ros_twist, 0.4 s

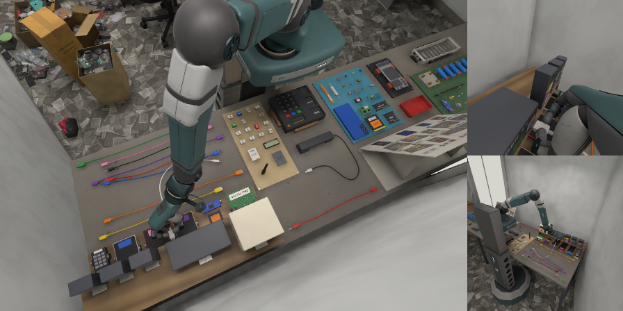R 407 -487 919, 46 -3 -89, 5 -100 6, 4, tips 18 33 108, 18 58 109, 6 45 63. Base. Camera 520 -355 1690, -33 18 -93, 40 92 3

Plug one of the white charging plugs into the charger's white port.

twist: {linear: {x: 0.012, y: -0.003, z: -0.007}, angular: {x: 0.00, y: 0.00, z: 0.00}}
gripper: {position: 0.000}
thumb: {thumb_x: 0.000, thumb_y: 0.000, thumb_z: 0.000}
index: {index_x: 0.000, index_y: 0.000, index_z: 0.000}
middle: {middle_x: 0.000, middle_y: 0.000, middle_z: 0.000}
cmd_vel: {linear: {x: 0.000, y: 0.000}, angular: {z: 0.000}}
